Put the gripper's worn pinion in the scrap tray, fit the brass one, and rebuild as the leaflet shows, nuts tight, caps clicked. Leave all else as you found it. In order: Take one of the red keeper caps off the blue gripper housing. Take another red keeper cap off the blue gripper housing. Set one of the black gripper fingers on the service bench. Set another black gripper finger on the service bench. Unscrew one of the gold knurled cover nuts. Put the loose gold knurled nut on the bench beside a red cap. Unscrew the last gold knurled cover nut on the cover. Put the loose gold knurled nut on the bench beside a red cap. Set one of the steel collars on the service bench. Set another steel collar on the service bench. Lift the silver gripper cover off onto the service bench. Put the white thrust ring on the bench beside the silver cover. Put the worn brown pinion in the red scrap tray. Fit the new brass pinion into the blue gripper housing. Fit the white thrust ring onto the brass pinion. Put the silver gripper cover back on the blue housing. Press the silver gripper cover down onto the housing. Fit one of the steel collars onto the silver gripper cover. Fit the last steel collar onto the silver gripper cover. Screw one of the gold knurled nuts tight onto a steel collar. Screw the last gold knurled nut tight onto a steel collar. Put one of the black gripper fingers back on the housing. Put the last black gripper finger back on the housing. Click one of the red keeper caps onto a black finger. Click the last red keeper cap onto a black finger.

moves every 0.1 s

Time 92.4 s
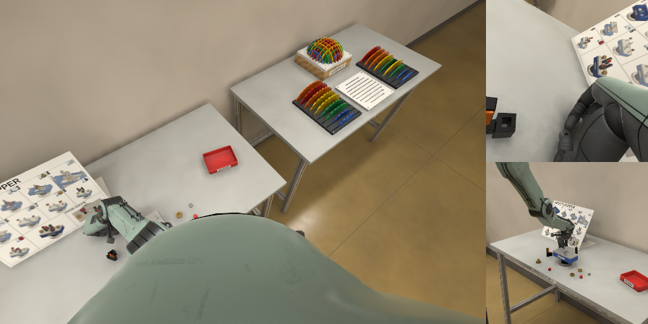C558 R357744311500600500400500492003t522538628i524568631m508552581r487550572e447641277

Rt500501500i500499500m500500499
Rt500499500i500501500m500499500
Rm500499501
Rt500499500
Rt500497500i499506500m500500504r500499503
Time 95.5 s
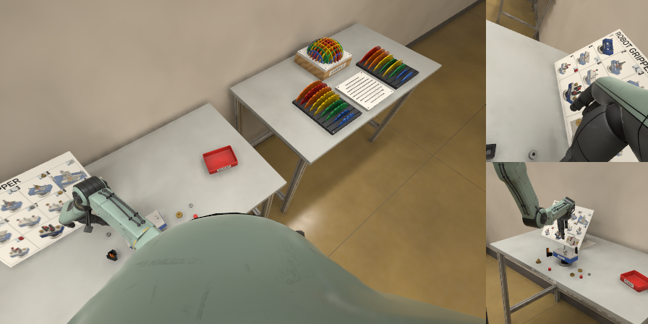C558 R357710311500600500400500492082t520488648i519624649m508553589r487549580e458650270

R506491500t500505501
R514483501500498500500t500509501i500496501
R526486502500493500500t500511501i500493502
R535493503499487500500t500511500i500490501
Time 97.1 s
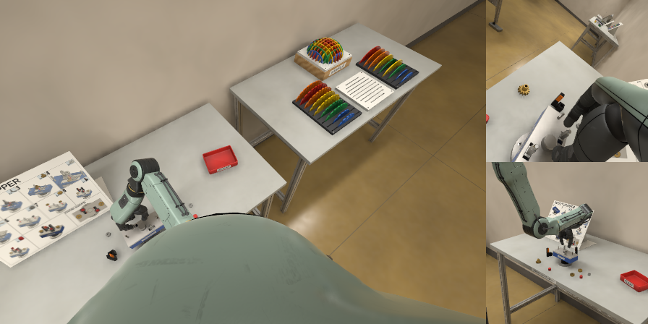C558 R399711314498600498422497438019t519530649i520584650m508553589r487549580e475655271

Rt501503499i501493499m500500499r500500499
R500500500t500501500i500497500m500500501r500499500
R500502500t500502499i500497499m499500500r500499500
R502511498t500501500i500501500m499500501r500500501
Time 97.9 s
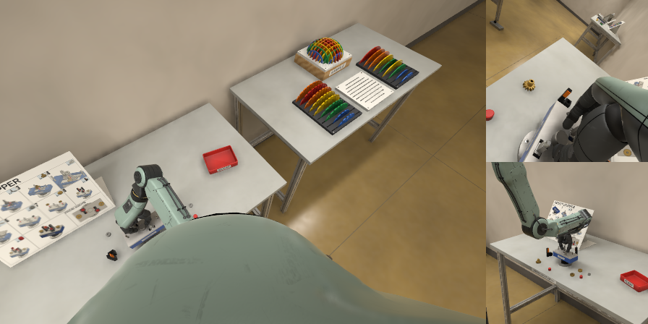C558 R400719313498600498422497438015t520532648i521580650m507553590r487548580e476656270

Rt500499500
hold
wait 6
Rt500503500i500497500
R500499500t500504500i500496500
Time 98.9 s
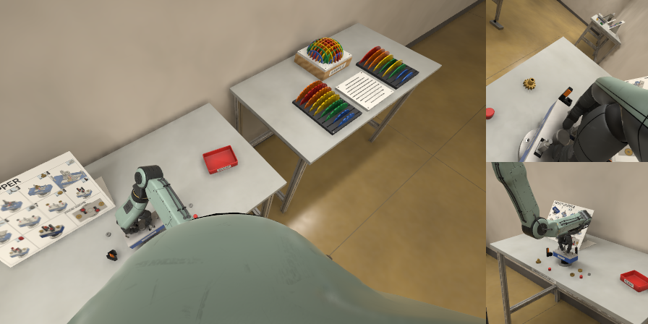C558 R400720313498600498422497438016t519532648i521580650m507553590r487548580e476656270

Rt500504500i500496500
Rt500499500i500495500
Ri500495500
Rt500504499i500496499r500500499
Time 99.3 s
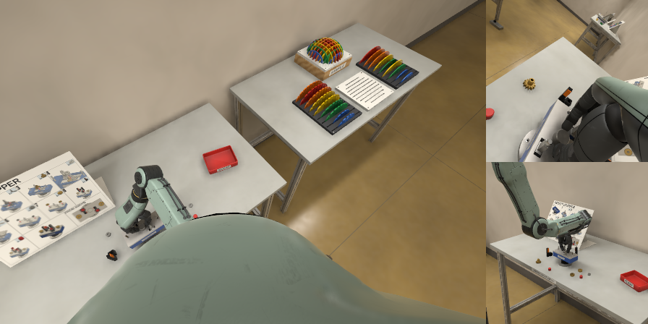C558 R400720313498600498422497438013t519532649i521575650m507553590r487548580e476656270

Rt501512498i502491497m500500497r500500497
Rt502518496i503485495m501500496r500500496
Rt502518495i503484494
Rt501518495i502483494m500500496r500500496
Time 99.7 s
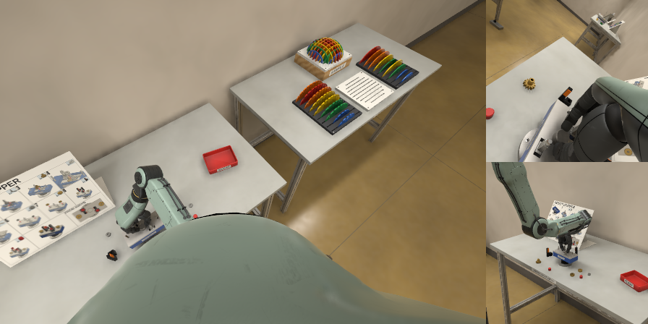C558 R400720313498600498422497438010t520535648i522574650m508553586r487548576e476656270

R500499499m500500496
R500496499m500500496r500500497
R500494500t502518495m500500496r500500497
R500494500
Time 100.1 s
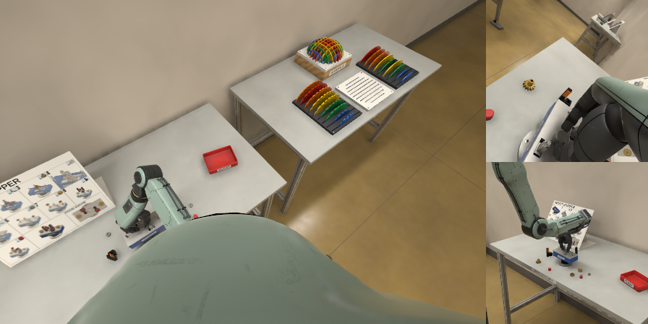C558 R400719313498600498422498438010t519535649i521574650m508553581r487549573e476656270

R500493500m500500496r500501497
R500493500
R500488500m500500497r500501497
R500480500m500501498r500501498
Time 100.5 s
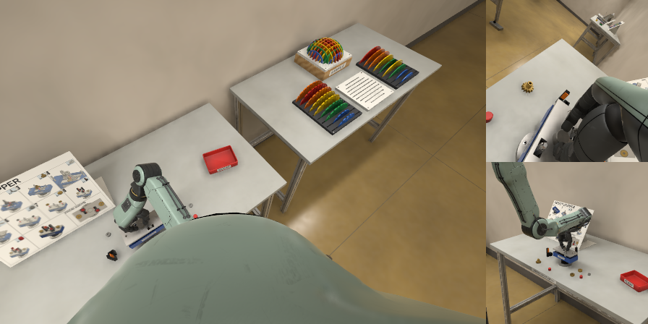C558 R400715313498600499422497438010t519535649i521574650m508553578r487550570e476656270

R500469501
R501460504500501500500m500501499r499502499
R502464516500504500500
R503479534499507499500
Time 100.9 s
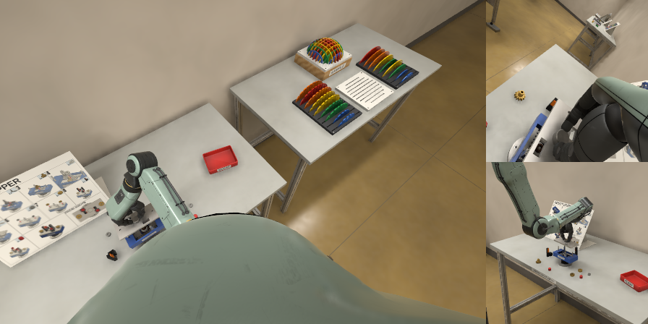C558 R400702314497600499421497439010t519535649i521574650m508554576r486551568e476655271

R503491547499511499500
R504497551500513500500
R504506548500515500500
R504517543501516500500
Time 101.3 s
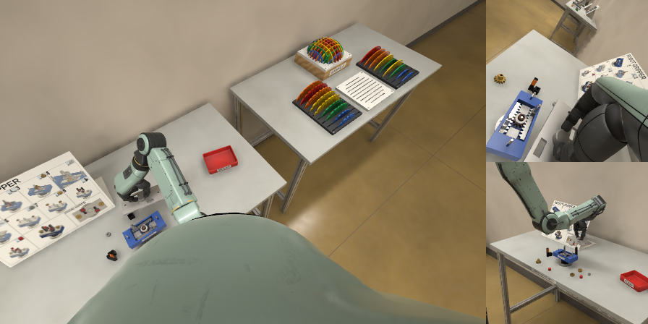C558 R402700337498600498410497457010t519535649i521574650m508554576r486552568e473650282

R504529533501515500500
R502540523501515500500
R501547515501514500500
R501549508502512500500
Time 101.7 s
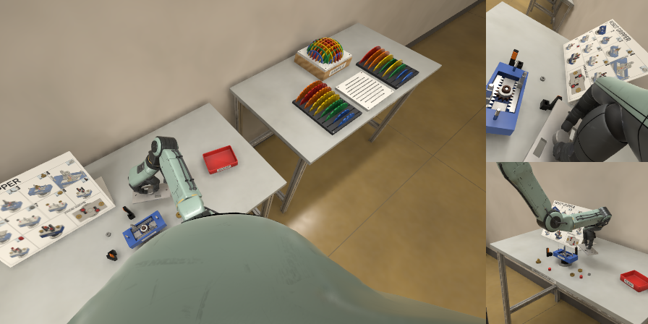C558 R403713348498600498403498475010t519535649i521574650m508554576r486552568e473648287

R501546504502508501500
R500541500502504501500
R500531500
R500520499501500500500
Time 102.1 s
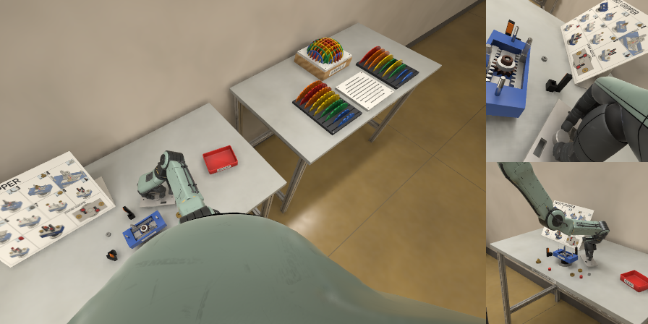C558 R403734350498600499401498485010t519535649i521574650m508554576r486552568e472646290

R500510499
hold
R500500499
hold
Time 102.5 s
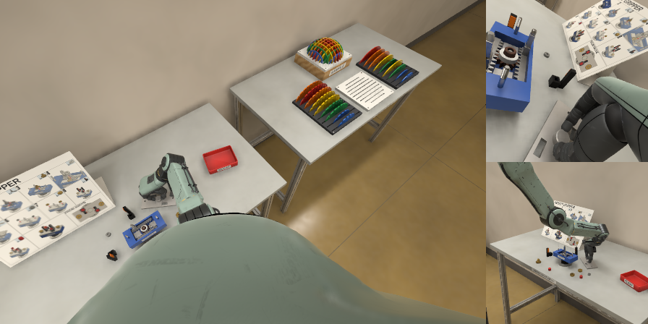C558 R403737350498600499401498485010t519535648i521574650m508554576r486552568e472646291

hold
R500500500t501509498i501492498
R500500500t499500500i500499500
Rt500499500i500501500
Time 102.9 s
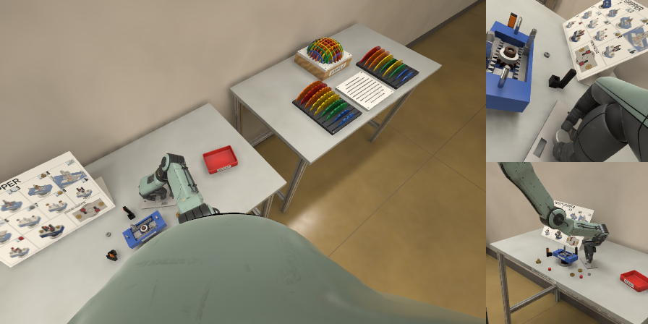C558 R403737350498600500401498485011t519534649i521575650m508554576r486552568e472646291

hold
Rt500499500i500501500
hold
R500499500t500497500i499503500
R500498500
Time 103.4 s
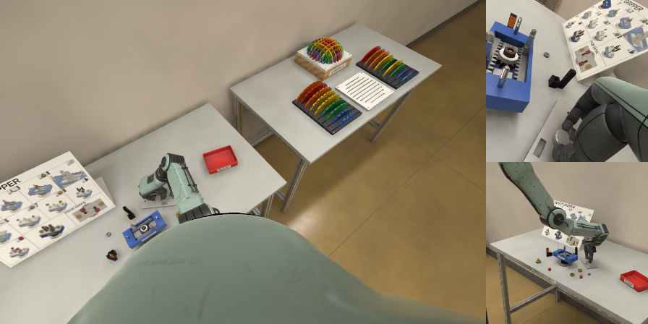C558 R403737350498600500401498485016t519531649i520578650m508554576r486552568e472646291

R500494500t500499500m500500501r500499501
R500487500i500502500m500498505r500498506
R500476499500499500500m500496507
R500466498501497500500m500499506r501499506
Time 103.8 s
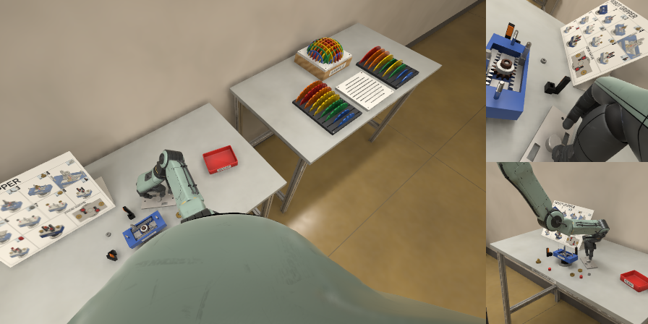C558 R403728350497600500401497484016t519531649i520580650m508551581r486550573e473648288

R499458495502491501500m500500504r501499506
R499455491502485501500m500500503r500499506
R498458487503482501500m500500503r500499504
R497465482503482501500
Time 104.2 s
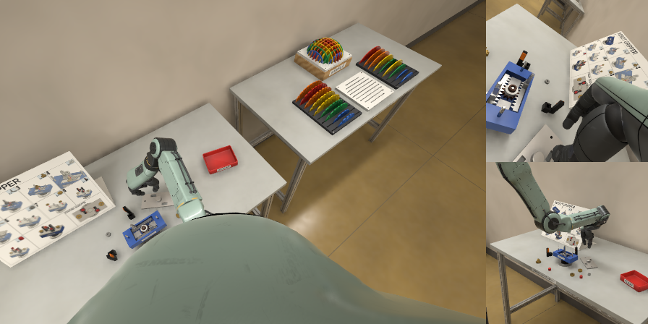C558 R402710345495600505407497463016t519531649i520580650m508551585r486548579e474650284

R495474475503482500500m500500503r500500501
R494483469503482500500
R493491462502481501500m499500503
R493498458502482501500
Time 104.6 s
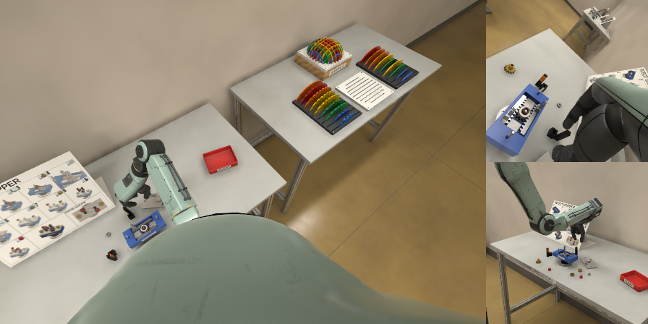C558 R400703331492599508421499439016t519531649i520580650m508551588r486549580e474652279

R492505456502485501500m500501502
R492510456502488501500t500501500m500501501
R495517471501493500500
R499521489
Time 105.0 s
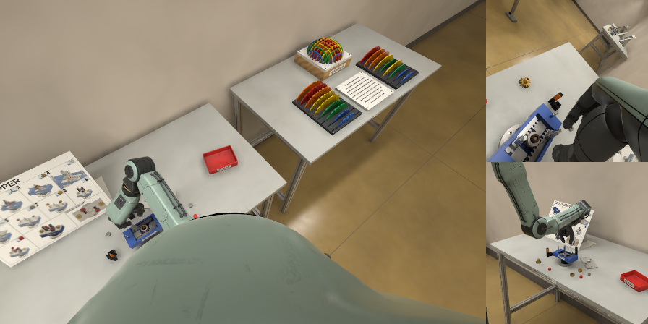C558 R397709316490599510431501428016t519532649i521580650m508552589r486549580e475656270

R500515499
R500505501
hold
hold
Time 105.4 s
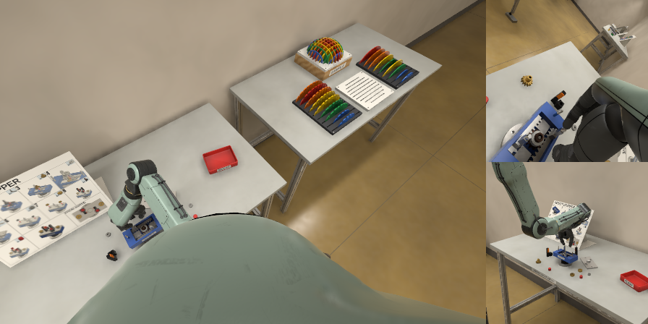C558 R397711315490599510431500428016t519532649i521580650m508552589r486549580e475656269

hold
hold
R504508496
R508518492
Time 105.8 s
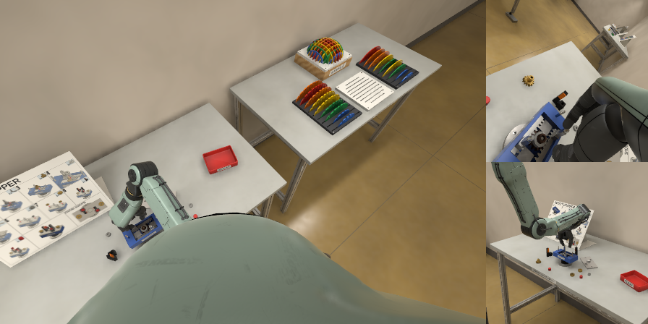C558 R398714314490599510431500428016t519532649i521580650m508552589r486549580e476656269

R508526492
R506528494
R503522497
R501515499
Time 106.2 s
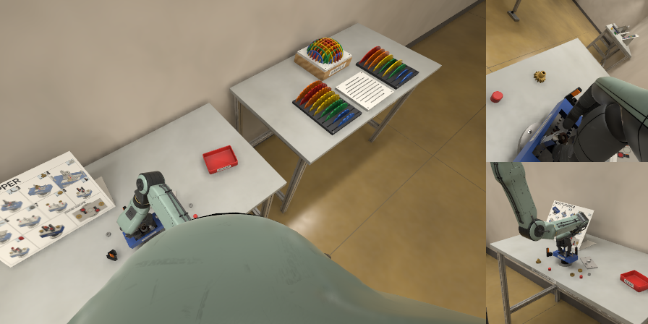C558 R400724312490599510431500428016t519532649i521580650m508552589r486549580e478657267

R500507500
hold
hold
Rt500502500i500498500
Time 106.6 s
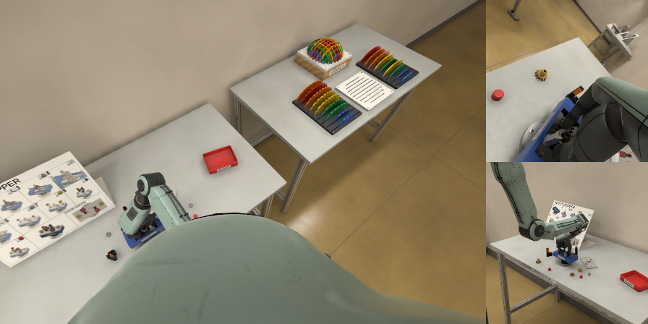C558 R400725312490599510431500428016t519532649i521580650m508552589r486549580e478657267

Rt500505500i500495500
Rt500505500
Rt501500500i500495500
Rt500502499i500498499
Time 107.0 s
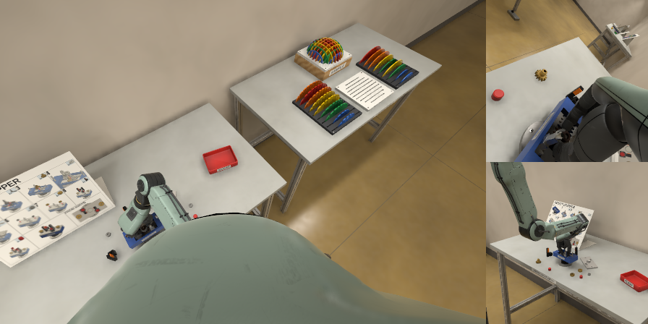C558 R400725312490599510431500428012t519533649i521577651m508552589r486549580e478657267

Rt501506498i501495498m500500498r500500498
Rm500500496r500500496
Rt500507499
Rt500506499m500500496r500500496
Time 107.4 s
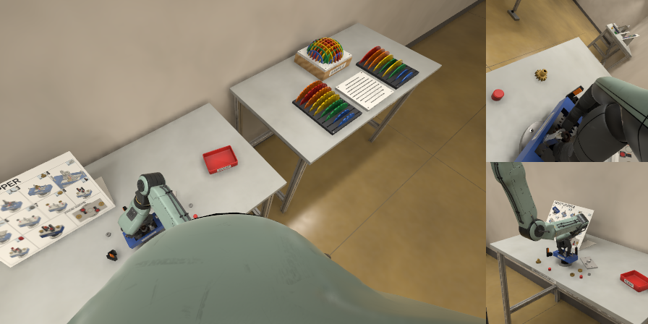C558 R400725312490599510431500428010t519535649i521576649m508552586r486549576e478657267

Rt500504500i500497500m500500496r500500497
Rr500501497
hold
R500499500
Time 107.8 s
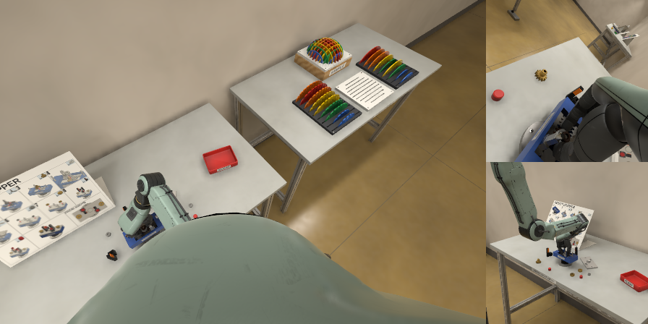C558 R400725312490599510431500428011t519534649i521576650m508552582r486550573e478657267

R500494500
R500486500
R500473500
R500464503
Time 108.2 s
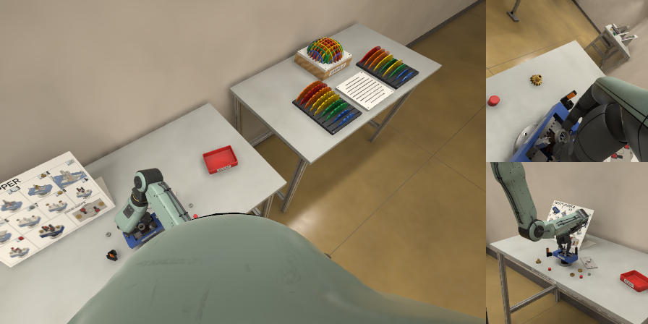C558 R401716312490599510431500428010t519535649i521576650m508552582r486550573e478657266

R500469520500502500500
R501480539499505500500
R501490551499507500500
R501498554500508500500
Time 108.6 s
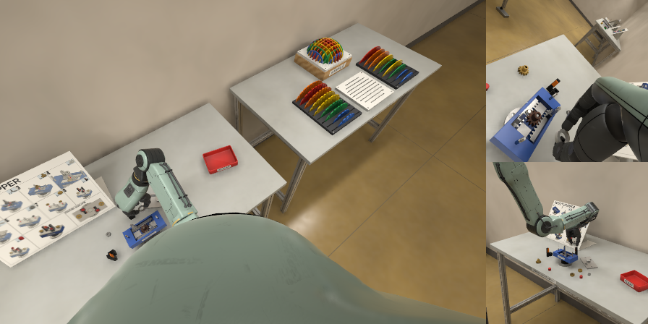C558 R401709330490599510425499434010t519535649i521576650m508552582r486550573e475654275

R501504553500509500500
R502509550501509500500
R502521539501508500500
R501532527501507500500t501505499
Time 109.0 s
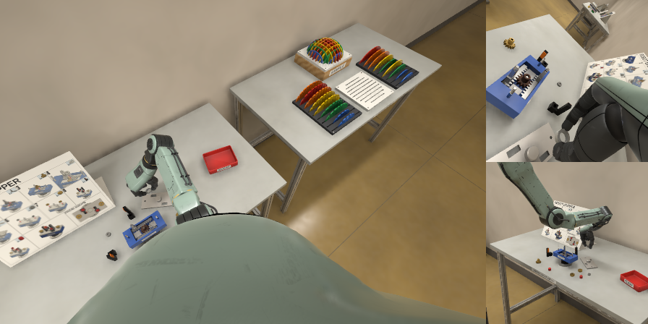C558 R401716349492599510417499444010t519535649i521576650m508552582r486550573e470646290

R500534516501506500500t501507499i501494499m500500499
R500530507502504500500r500500499
R501520502502502500500t500506498m500500498
hold
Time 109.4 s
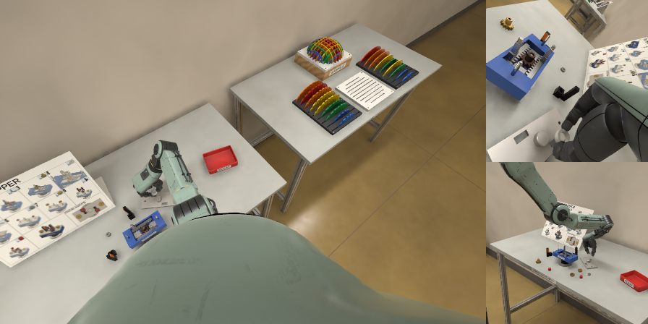C558 R401727352493599511415500448009t520536649i521576651m508553581r486550572e469642295

hold
R500500499
hold
R502507495
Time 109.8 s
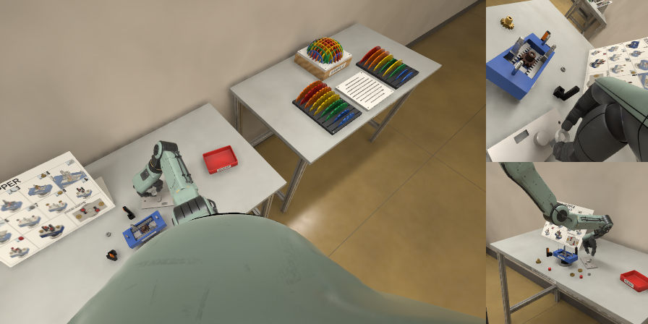C558 R401727352493599512415500448009t519536648i521576651m508552580r486550572e469643294

R506516489
R507519489
R503516496
R500510500
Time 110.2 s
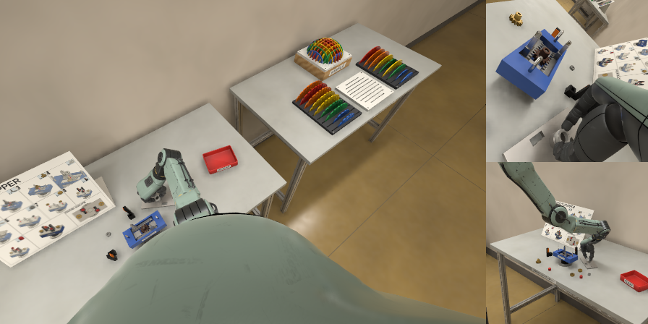C558 R403735349493599512415500448009t519536648i521576651m508552580r486550572e469644293

hold
R500500500
hold
hold
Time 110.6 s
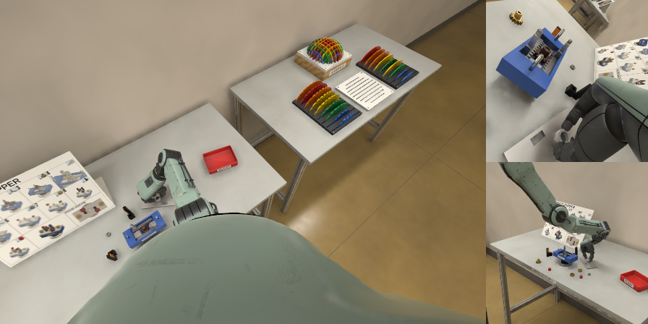C558 R403735349493599512415500448009t519536648i521576651m508552580r486550572e469643294

hold
Rt500504500i500496499
Rt500501500i500499500
Rt500499500i500501500
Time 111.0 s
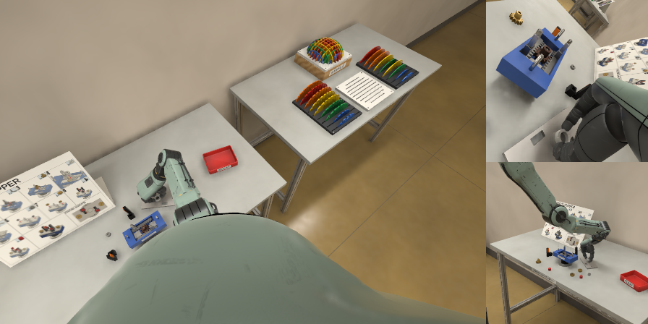C558 R403735349493599512415500448010t519535649i521576651m508552580r486550572e470643293

hold
Rt500499500i500501500
Ri500501500
Rt500497500i499504500
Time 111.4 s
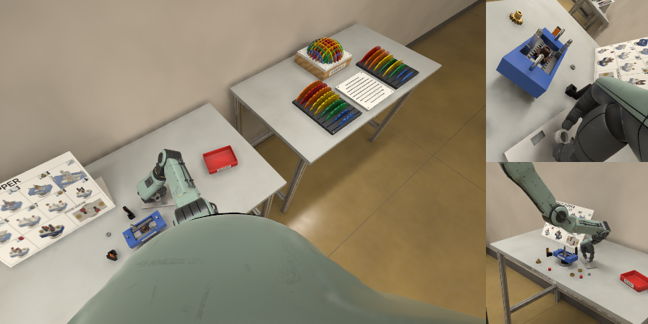C558 R403735349493599512415500448013t519533649i521578651m508552580r486550572e470643293

R500498500i499503500
R500493500t500498500i499503500m500500503r500499502
R500487500t501500500m500501504r500499505
R500478499m500501505r500499506
